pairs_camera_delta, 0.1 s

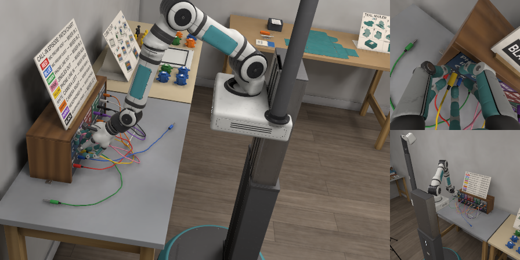R -428 66 1649, -79 47 40, 29 -29 91, 39, tips 0 -28 147, 26 -9 147, 16 22 147, -16 22 147, -26 -8 147. Camera 1169, 13 -83 -55

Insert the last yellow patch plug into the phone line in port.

position x=+6 y=+0 z=+0 rotation rx=+0.2 ry=-1.2 rz=+1.0 grip=+1 thumb thumb_x=+0 thumb_y=+0 thumb_z=+0 index index_x=+0 index_y=+0 index_z=+0 middle middle_x=+0 middle_y=+0 middle_z=+0 ring ring_x=+0 ring_y=+0 ring_z=+0 little little_x=-1 little_y=+0 little_z=+0
